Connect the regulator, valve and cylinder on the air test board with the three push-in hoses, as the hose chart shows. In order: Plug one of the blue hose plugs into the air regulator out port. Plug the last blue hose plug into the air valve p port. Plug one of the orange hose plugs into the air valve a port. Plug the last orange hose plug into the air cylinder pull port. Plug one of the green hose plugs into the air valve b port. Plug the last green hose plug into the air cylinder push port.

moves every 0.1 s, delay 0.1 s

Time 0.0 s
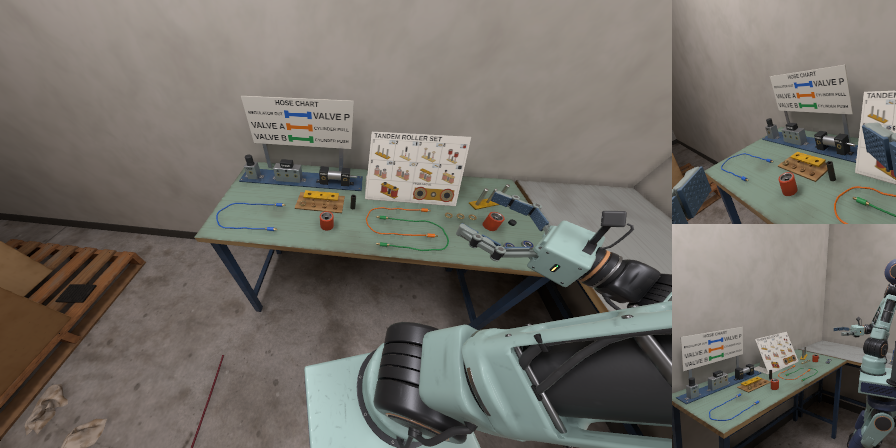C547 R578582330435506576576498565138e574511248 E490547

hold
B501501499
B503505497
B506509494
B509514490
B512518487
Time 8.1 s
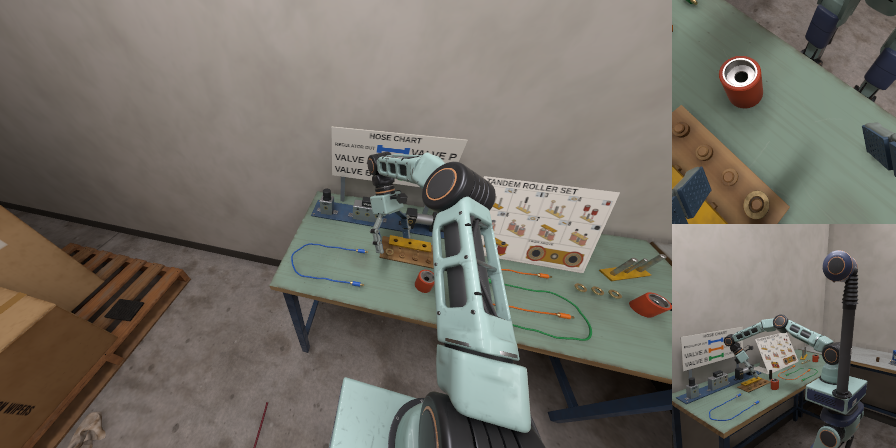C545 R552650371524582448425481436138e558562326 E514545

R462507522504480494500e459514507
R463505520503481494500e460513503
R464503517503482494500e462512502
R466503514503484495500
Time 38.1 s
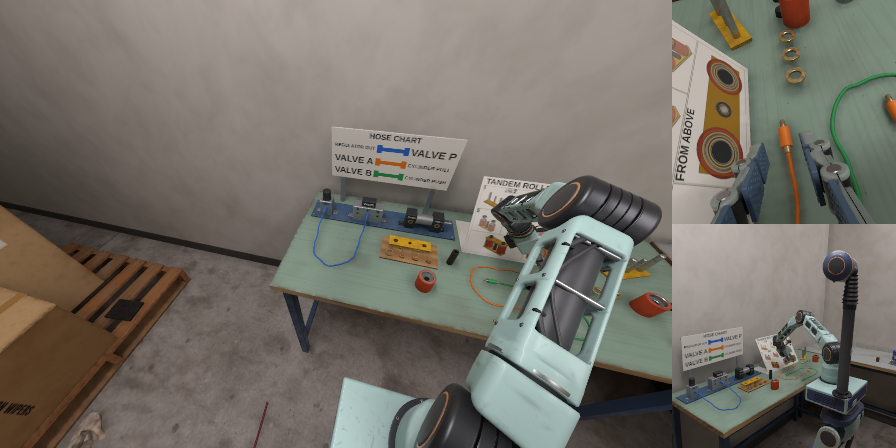C545 R680658358569571486480500402030e597557305 E514545

R518523499
R510525499
R503523499
R501518500
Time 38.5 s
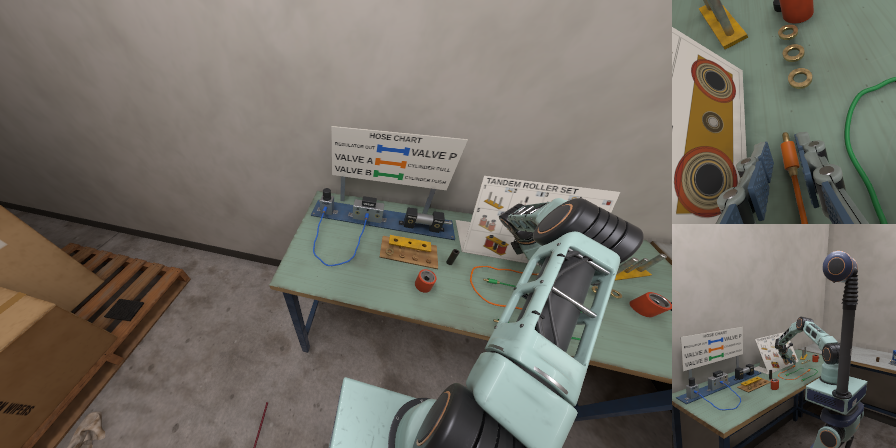C545 R688667357569571485479499402026e602568306 E514545

R500512501
R500508500
R500503500
hold
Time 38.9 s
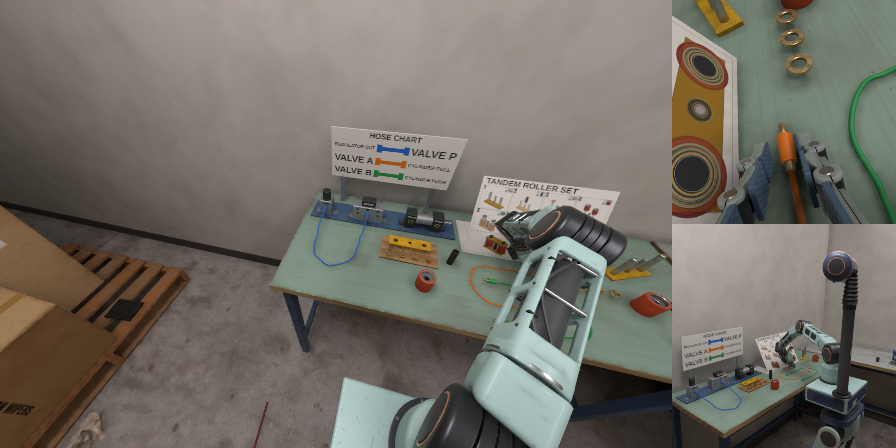C545 R689673357569571485479500402026e602572307 E514545

hold
R500501500500500500474
hold
hold
hold
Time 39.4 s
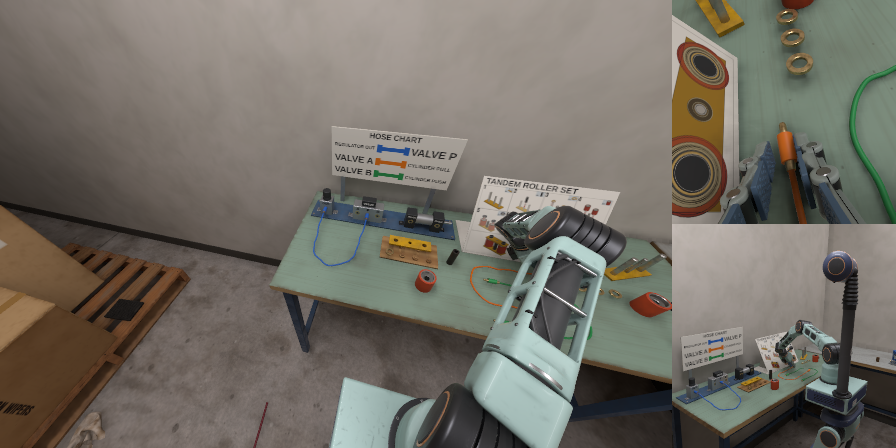C545 R689673357569571485479500402017e602572307 E514545

hold
hold
hold
hold
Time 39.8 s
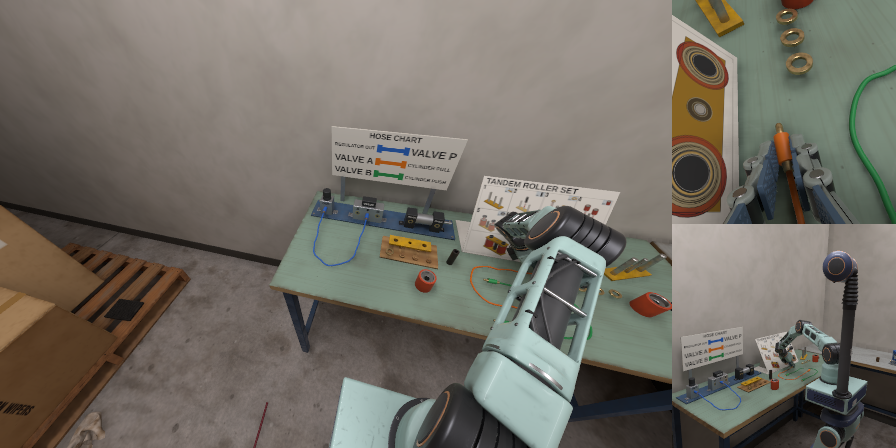C545 R689673357569571485479500402014e602572307 E514545

R500497500
R500493500
R499485500
R498478500
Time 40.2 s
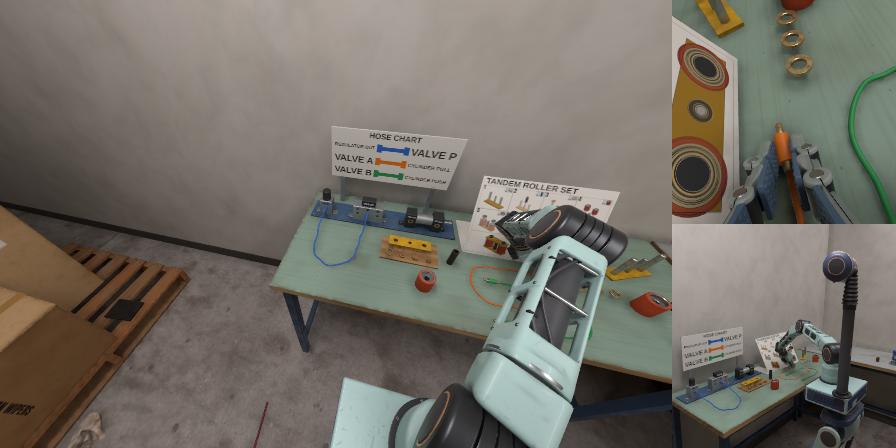C545 R688672357569571485479500402014e602571307 E514545

R497469500500498501500
R496461501500497501500e498468488
R493453501500497500500e496463485
R491450501500496500500
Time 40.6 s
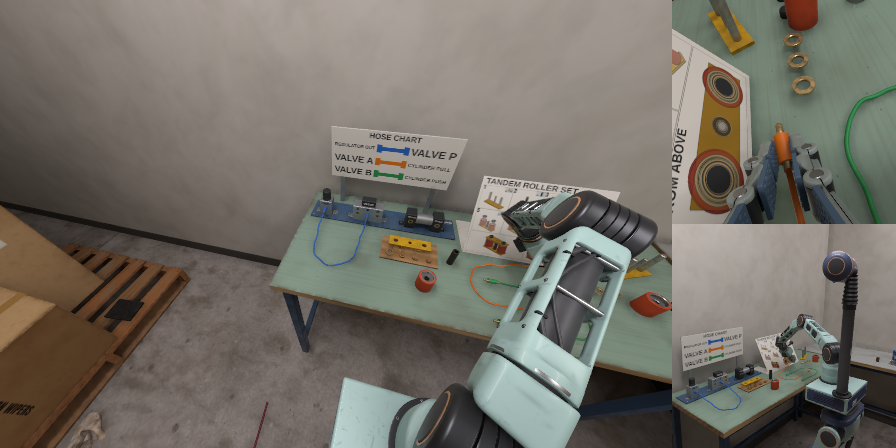C545 R687659357569571487482500402014e601561304 E514545

R489447501500495500500
R487446501500494501500
R486445501500494501500
R485446501499495501500
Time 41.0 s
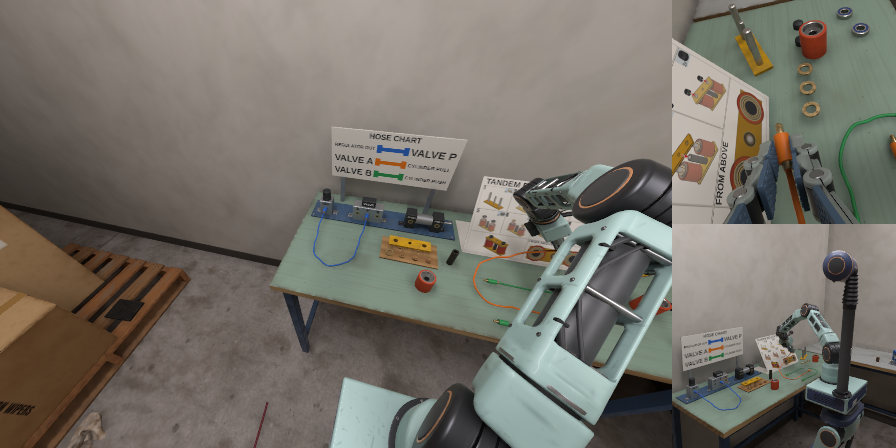C545 R683637358570571493490501401014e596543296 E514545

R484446501499495501500
R483447501500494501500e487471476
R483448500500494502500
R483447499500494502500
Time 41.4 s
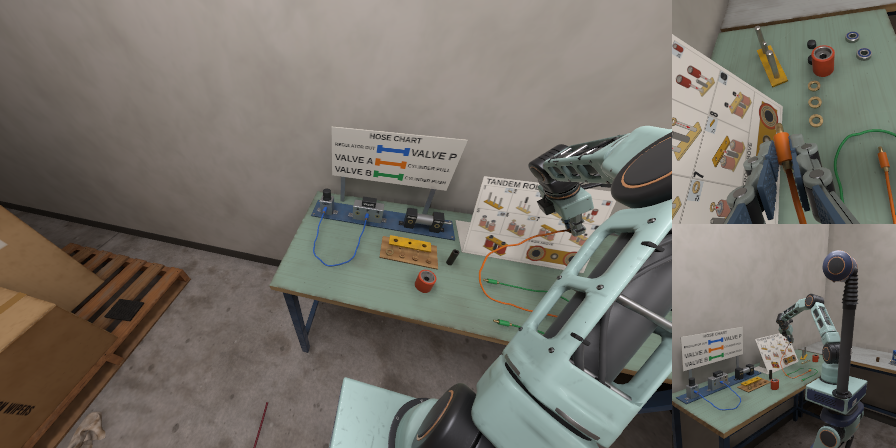C545 R675614358570572499499500400014e590529287 E514545

R482447499500494502500
R482447499500494501500
R483447498499494501500
R484447496499494502500
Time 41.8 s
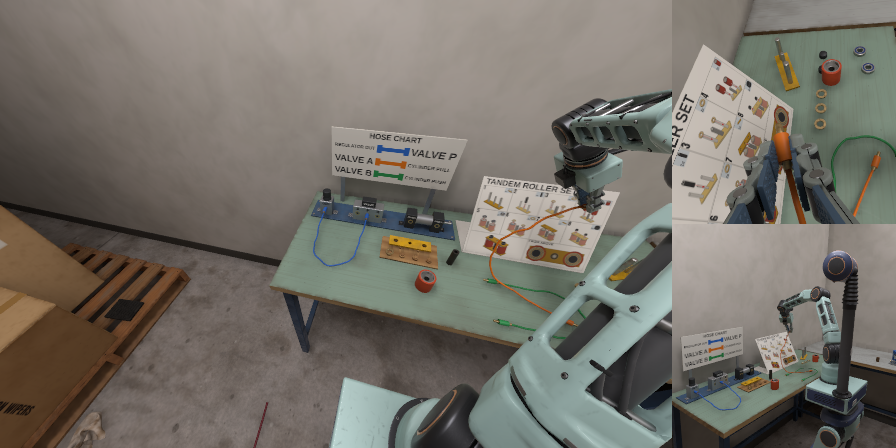C545 R668590358568573506508501400014e582518277 E514545

R486448494500494502500
R487446492500494501500
R488447489500494501500
R489446488500494501500
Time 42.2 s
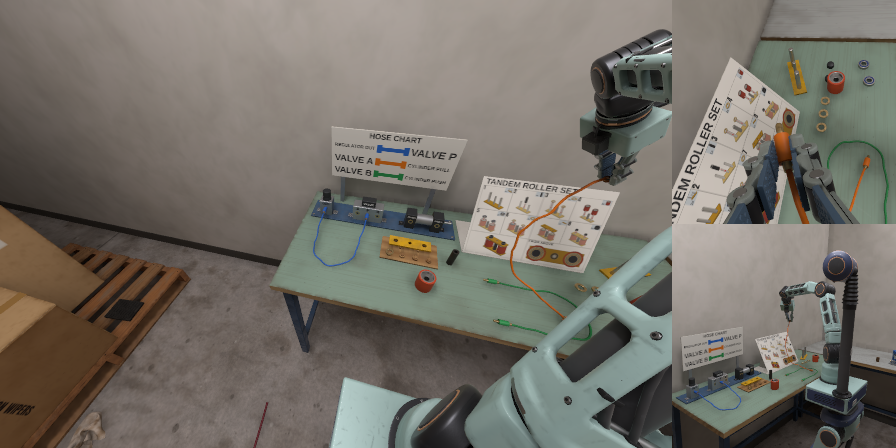C545 R661567355565575512518500402014e575511269 E514545

R489447487499494501500
R489447487499494501500e492495487
R489448487500494501500
R488450488500494501500
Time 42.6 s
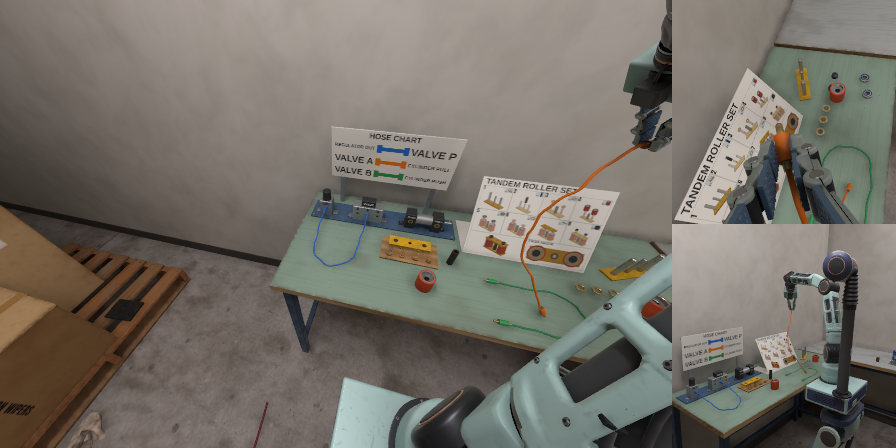C545 R656544350563576518527500404014e570507262 E514545

R482453493499494501500
R476459497499494500500
R470465502499494500500
R464470506500494501500
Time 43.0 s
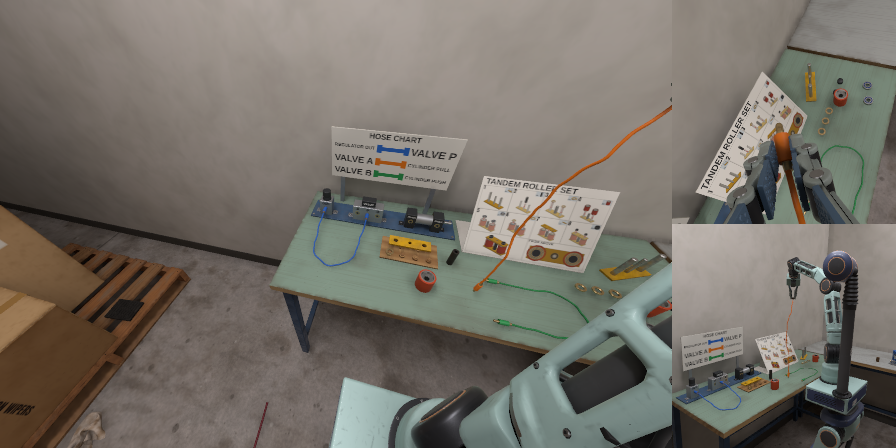C545 R648523346560577523536500407014e567506260 E514545

R459476511500494501500
R453480515499494501500
R450483517499494501500
R450485518499494501500
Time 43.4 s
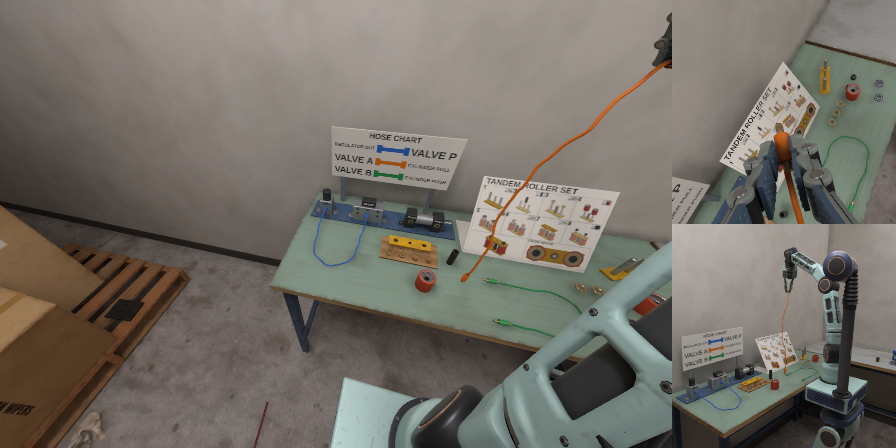C545 R630512350557578528545500411014e563506262 E514545

R450485518500494501500
R450488518500494501500
R449493518499494501500
R449498518499494501500
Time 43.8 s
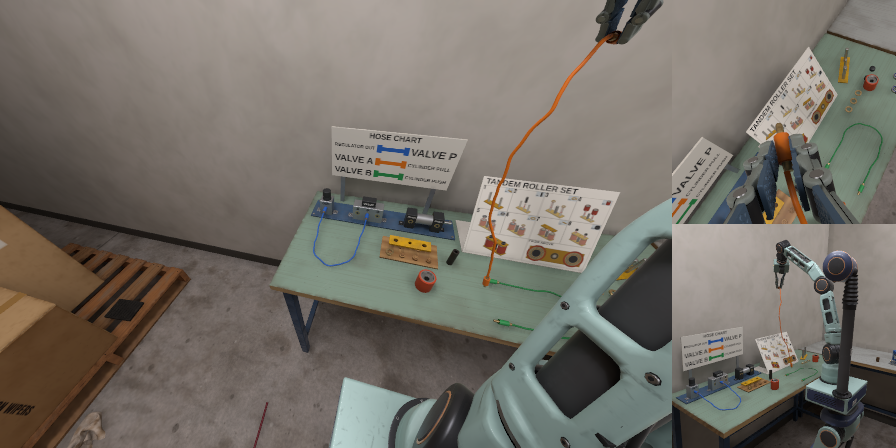C545 R608506358553578533553500415014e559506268 E514545

R450504517500493501500
R451510516500493501500
R451516515500494501500
R452521516500494501500e493497494
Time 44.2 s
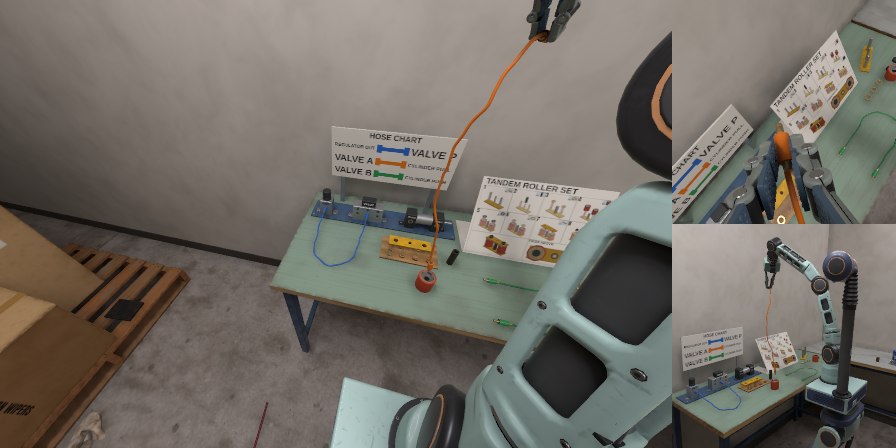C545 R586507366549579537561499420014e554506271 E514545

R453525515500493501500e495497493
R455527514500493501500
R458531513500493501500
R463535513501493500500
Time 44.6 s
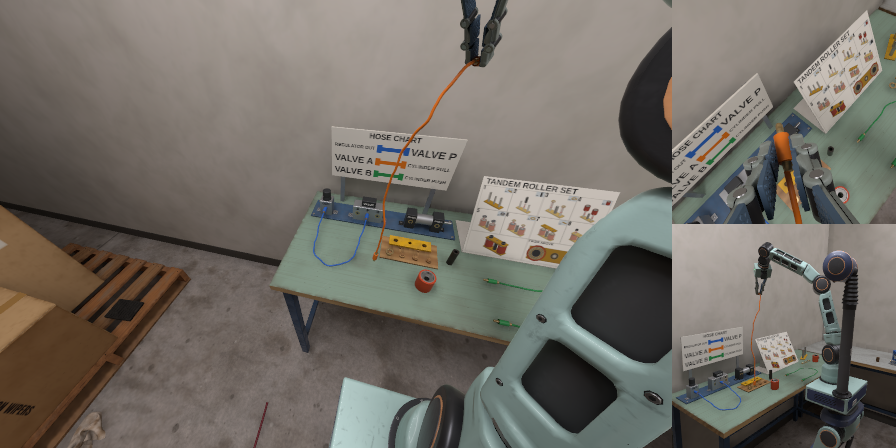C545 R566517372546579541568500426014e550505268 E514545

R468540512501493500500
R472543510501493500500
R477548510501494500500
R480551510501494500500
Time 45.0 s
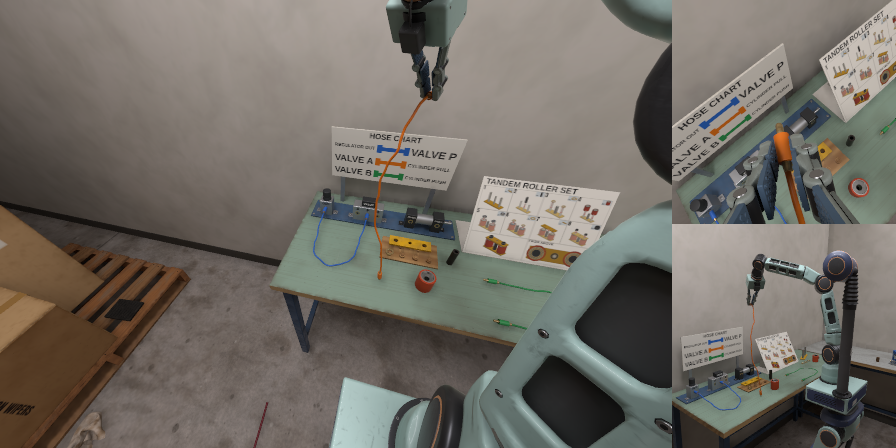C545 R551534378542578547575500433014e548504264 E514545

R482552509501493499500
R482553509502493499500
R481551509502493500500
R480552509501493500500
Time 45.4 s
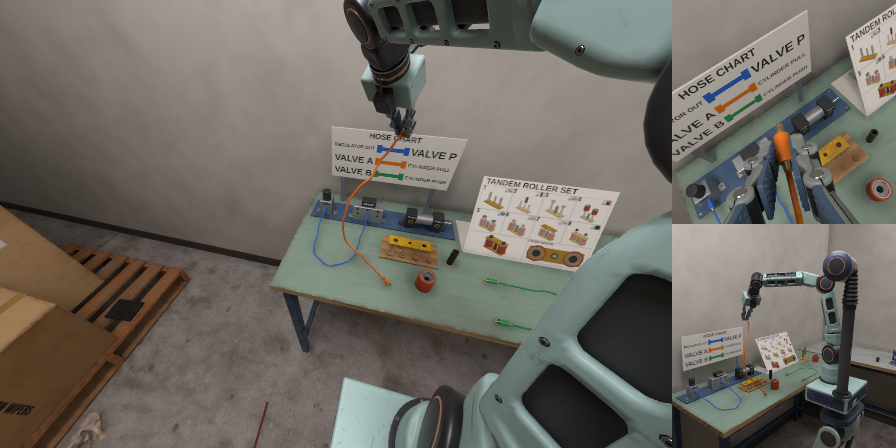C545 R543557382539576552580500440014e546503263 E514545

R481553509501494499500
R481552509502494499500e507506520
R481553509502493500500
R482551509501493500500
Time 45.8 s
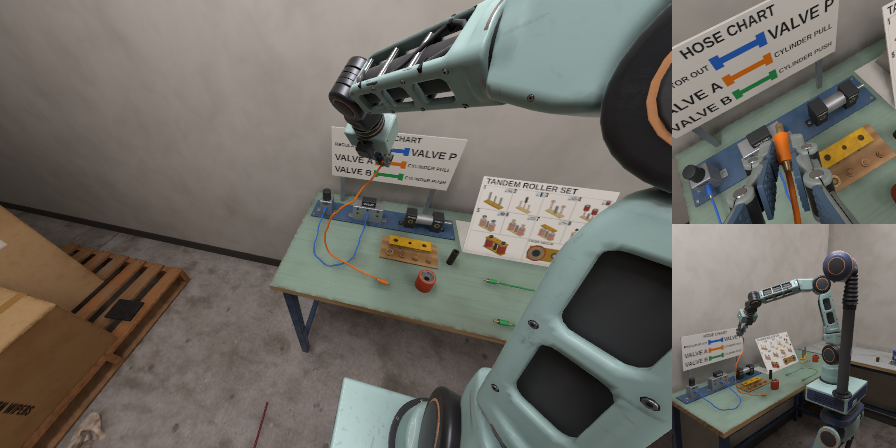C545 R535580386535574558586500448014e548505270 E514545

R482551510501493500500
R484551512501494499500
R486551514501494499500
R489551517501493500500
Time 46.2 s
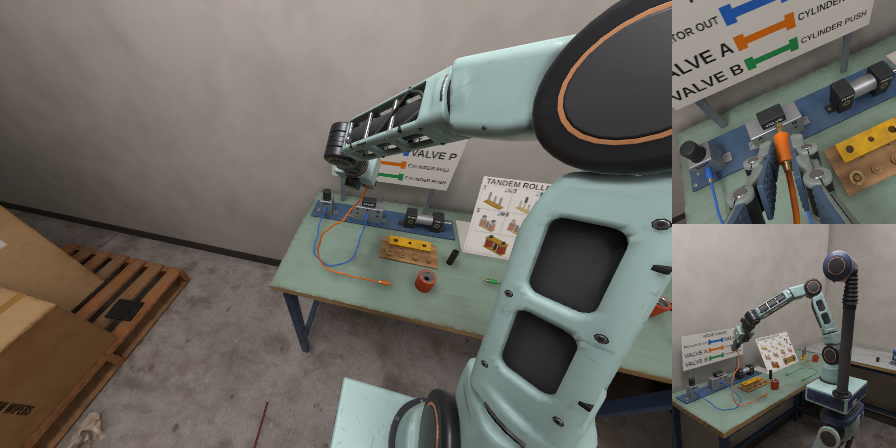C545 R527602391530572562590500457014e549511283 E514545

R492550521501493500500e505525537
R495549523501493500500
R498547526501494501500
R500546527500494500500
